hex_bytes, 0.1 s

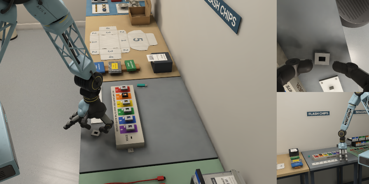R -185 868 817, 0 100 0, -97 0 25, 39, tips 0 -32 157, 30 124 157, 0 30 160, -30 125 157. Camera 899, 1 62 78, 100 -1 0

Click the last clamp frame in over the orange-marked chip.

80480184D800800800C208008198048008008008007EF7FE800800800
